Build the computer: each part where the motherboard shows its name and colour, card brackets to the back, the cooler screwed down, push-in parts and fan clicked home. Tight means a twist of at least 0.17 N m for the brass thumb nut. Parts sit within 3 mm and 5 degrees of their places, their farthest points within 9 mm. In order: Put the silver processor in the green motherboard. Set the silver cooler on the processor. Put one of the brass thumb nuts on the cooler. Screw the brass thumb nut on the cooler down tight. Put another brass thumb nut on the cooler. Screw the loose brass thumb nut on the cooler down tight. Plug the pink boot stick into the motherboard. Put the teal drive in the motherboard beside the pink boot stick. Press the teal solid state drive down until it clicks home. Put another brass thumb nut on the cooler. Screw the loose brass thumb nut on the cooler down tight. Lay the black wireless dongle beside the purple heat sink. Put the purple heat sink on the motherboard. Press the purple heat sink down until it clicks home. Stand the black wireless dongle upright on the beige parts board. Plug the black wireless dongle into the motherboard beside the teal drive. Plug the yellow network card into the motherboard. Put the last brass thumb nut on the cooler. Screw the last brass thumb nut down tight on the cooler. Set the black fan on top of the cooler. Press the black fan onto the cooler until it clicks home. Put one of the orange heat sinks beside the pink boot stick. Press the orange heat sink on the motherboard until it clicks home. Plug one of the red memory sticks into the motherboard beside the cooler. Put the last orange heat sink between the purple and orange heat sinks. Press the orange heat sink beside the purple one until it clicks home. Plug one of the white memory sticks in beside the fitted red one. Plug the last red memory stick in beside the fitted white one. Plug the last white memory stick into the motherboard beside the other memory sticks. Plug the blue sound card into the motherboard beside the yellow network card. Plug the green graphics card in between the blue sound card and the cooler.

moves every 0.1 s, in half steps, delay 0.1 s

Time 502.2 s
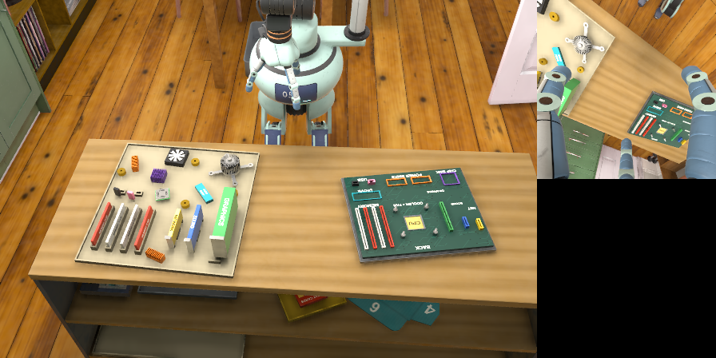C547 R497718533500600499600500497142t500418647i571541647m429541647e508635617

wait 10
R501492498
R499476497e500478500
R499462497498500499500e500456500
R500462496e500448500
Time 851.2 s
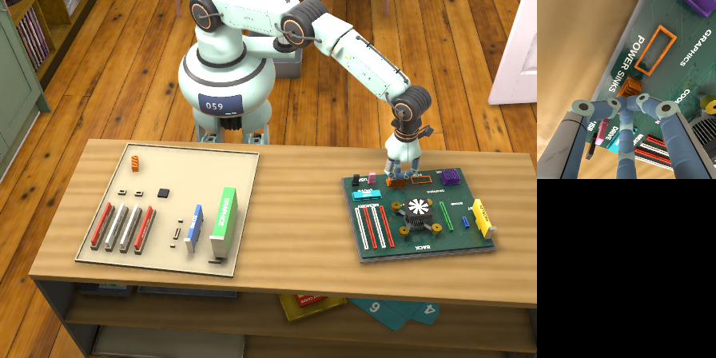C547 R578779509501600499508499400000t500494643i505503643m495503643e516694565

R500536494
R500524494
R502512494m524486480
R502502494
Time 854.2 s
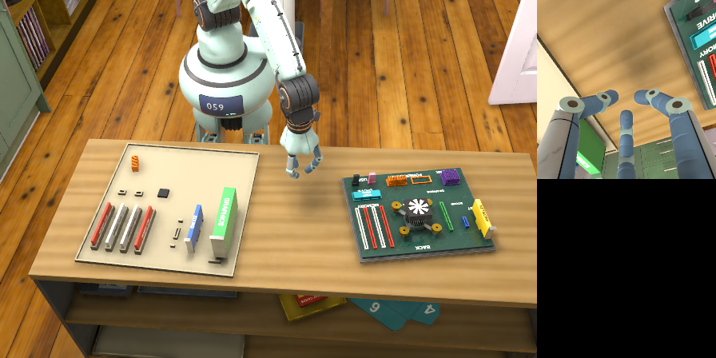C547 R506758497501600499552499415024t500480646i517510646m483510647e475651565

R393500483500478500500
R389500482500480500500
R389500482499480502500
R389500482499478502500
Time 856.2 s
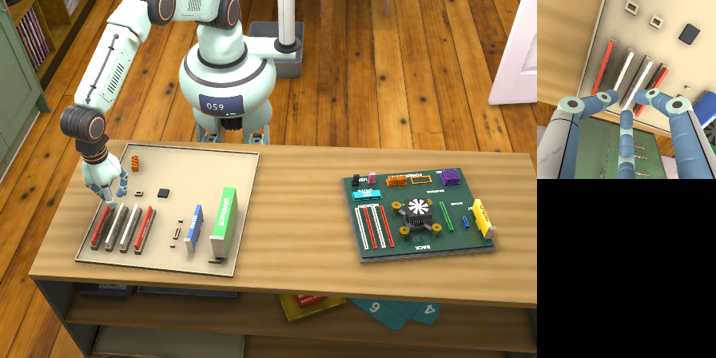C547 R385761479500600499598500479024t500480646i517510646m483510647e418669554

R464562494499492502500
R484548496
R494530498
R498514499498500499500
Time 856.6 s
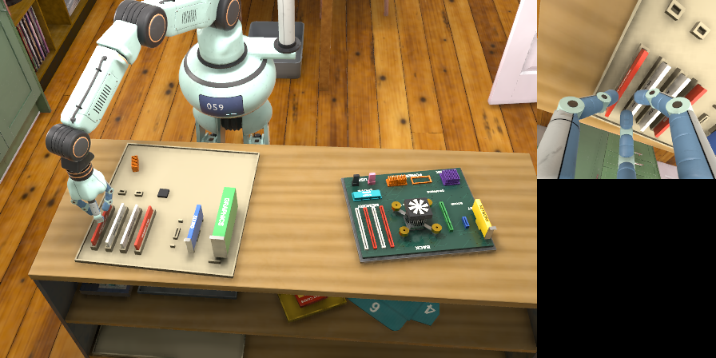C547 R375772477500600499599500486024t500480646i517510646m483510647e412680550

hold
hold
R502500501
hold
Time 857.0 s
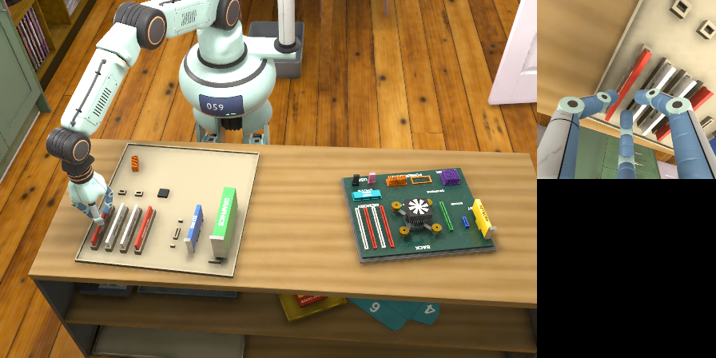C547 R375774477500600499599500486024t500480646i517510646m483510647e412681550

R500502500
R500506500
R500512500
R502522501500498500500
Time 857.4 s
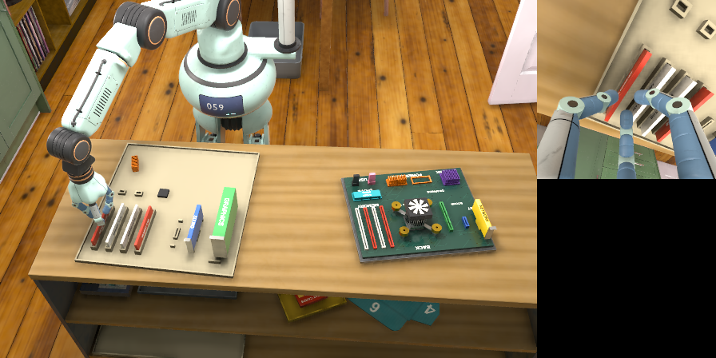C547 R375775477500600499599500486024t500480646i517510646m483510647e412681550

R502528501
R500524500
R500518500
hold
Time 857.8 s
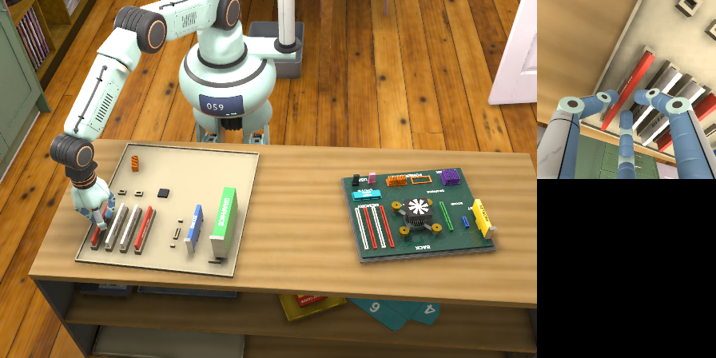C547 R375780477500600499599500487024t500480646i517510646m483510647e412683549

R499504502
hold
R500500500
Rt500505500i496498500m504498500
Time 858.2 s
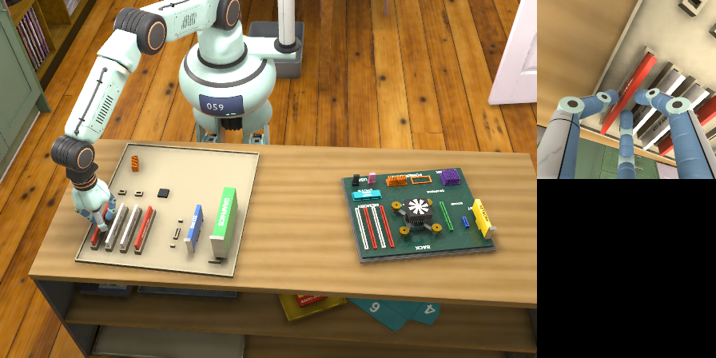C547 R375781477500600499599500487024t500480646i517510646m483510647e411684549

hold
Rt500505500i496497500m504498500
Rt500505500i496497500m504497500
Rt500505500i496497500m504497500
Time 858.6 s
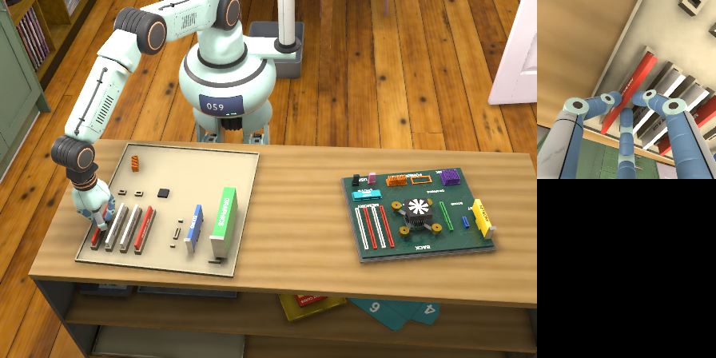C547 R375781477500600499599500487015t500485647i514508647m486508647e411684549

Rt500505500i496497500m504497500
Rt500499500i495497500m501500500
Ri494497499m500500499
Ri494496499
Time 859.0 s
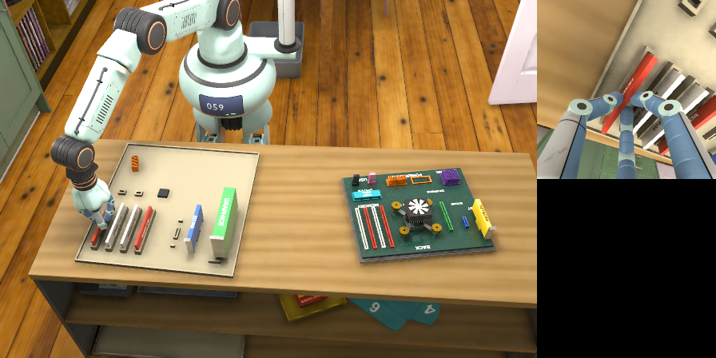C547 R375781477500600499599500487011t500486648i510506648m489507647e411684549

Ri494496499
Rt500519490i479487484m521488486
Rt500534477i464479462m537478466
R500498500t500542464i459475442m543475447
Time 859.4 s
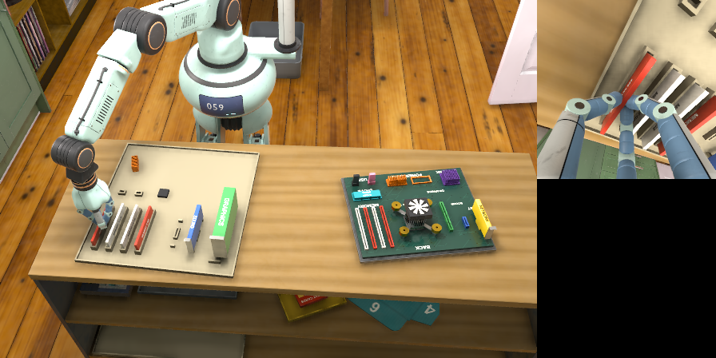C547 R375781477500600499599500487003t500486646i504504646m493505644e411684549

R500490500i460475444m540476449
R500476500t500540466
R503454499m539476450
R507434498t500539467
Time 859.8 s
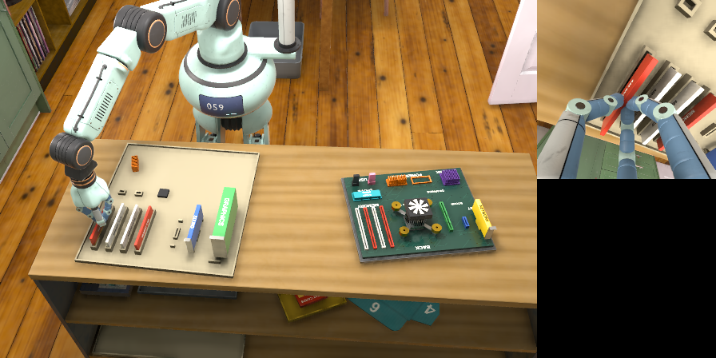C547 R375777477500600499599500487000t500488645i503504645m494505643e412683549

R523422501
R540420501501498498500
R565430498501496498500
R587448498502496501500
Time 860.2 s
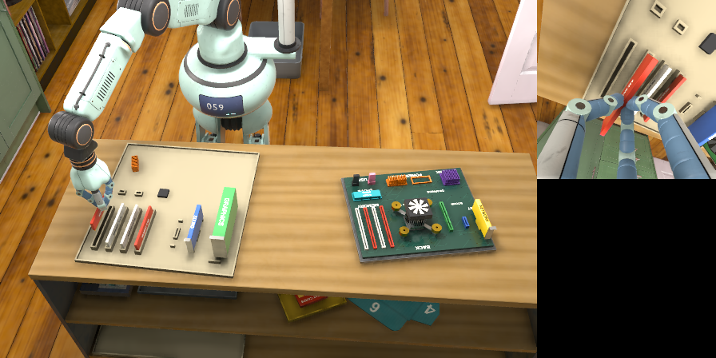C547 R382761477501600498599499488000t500488645i503504645m494505643e416673552

R600470498502496501500
R608484500500496500500
R608494500500496500500
R610494500501496498500
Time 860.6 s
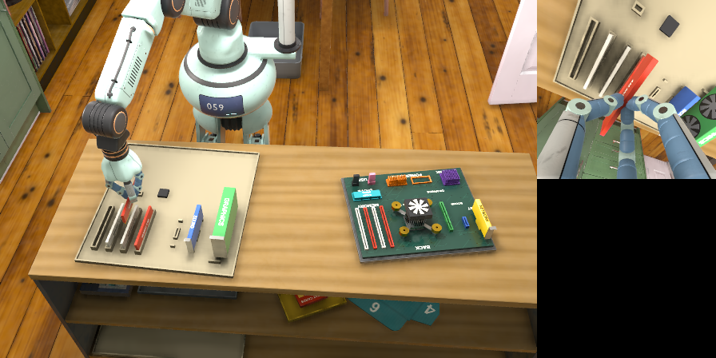C547 R404755476500600499600500491000t500488645i503504645m494505643e427662555

R608496498501494498500
R610496498
R608496500500496500500
R610496498500496500500
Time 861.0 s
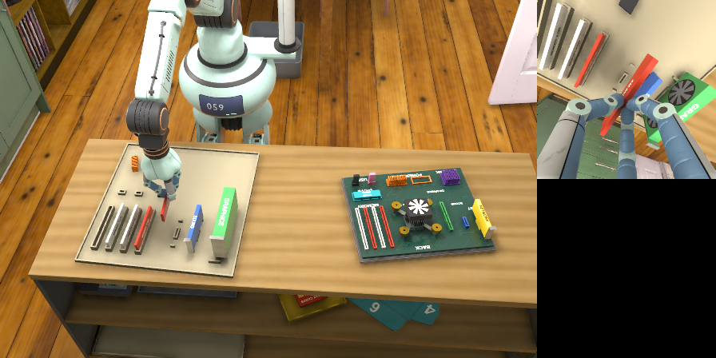C547 R428754476500600499600500494000t500488645i503504645m494505643e438658556

R610494498500494500500
R610496498
R610496498501496498500
R610496498501496498500
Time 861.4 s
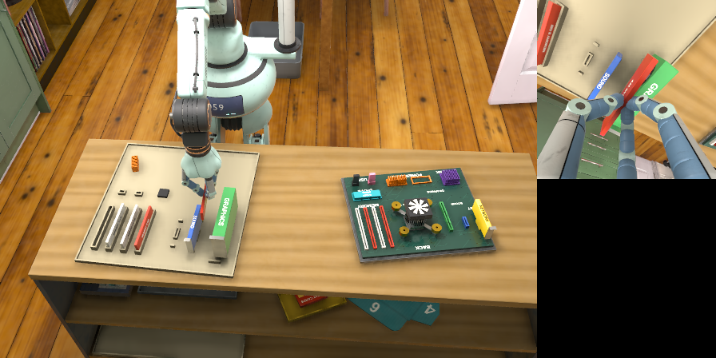C547 R452753475500600499600500497000t500488645i503504645m494505643e449656556

R608496498500494500500
R610496498500494500500
R610496498
R610496498501496498500
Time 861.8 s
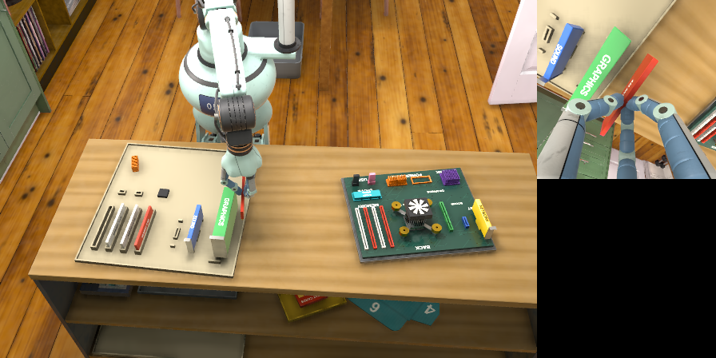C547 R476752475500600499600500501000t500488645i503504645m494505643e461658555

R610496498501494498500
R610496498498494499500
R610496498498496499500
R608498498500496500500
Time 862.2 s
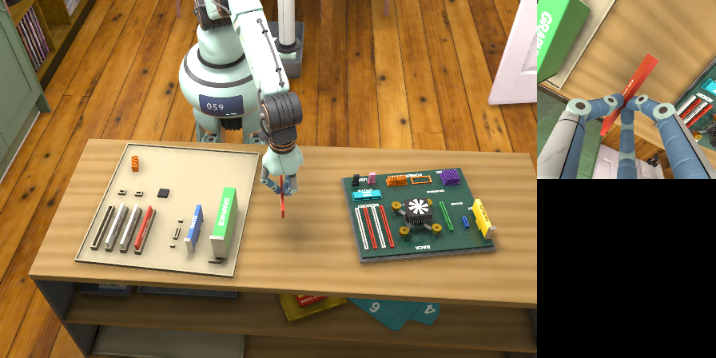C547 R500751474500600499600500505000t500488645i503504645m494505643e472663554

R610500498500496500500
R606504499501496498500
R589512499501496498500
R570522497
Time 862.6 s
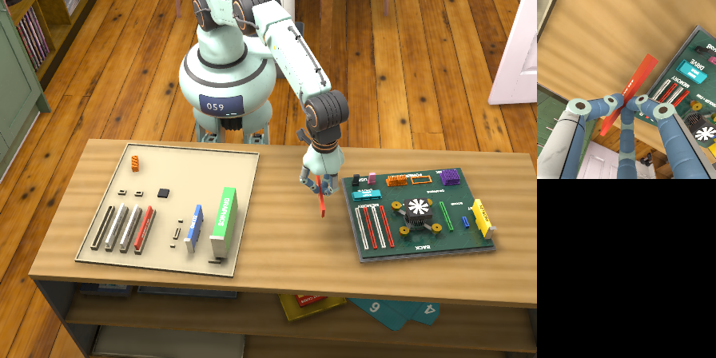C547 R524751474500600500600500508000t500488645i503504645m494505643e485674552

R544524498
R520520499
R504512500498500499500
R500504500
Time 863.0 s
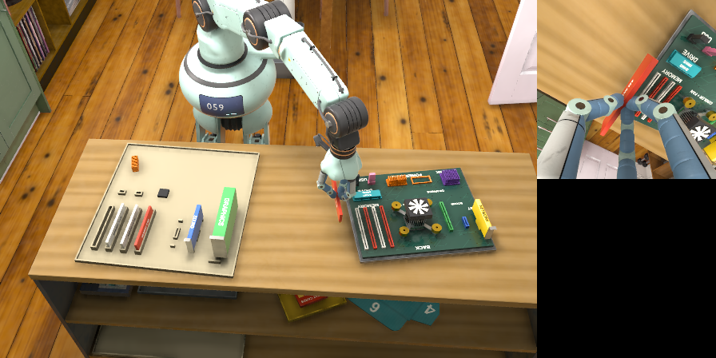C547 R532756474500600499600500508000t500488645i503504645m494505643e491684550

hold
hold
hold
B500503500
B500509500
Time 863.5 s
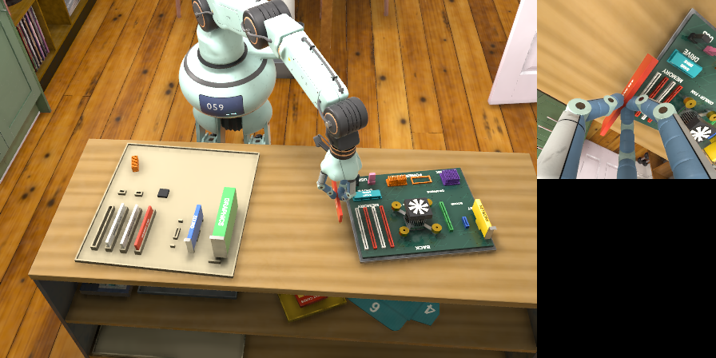C547 R532756474500600499600500508000t500488645i503504645m494505643e491683550

B500517500
B500524500
B500529500
B500532500
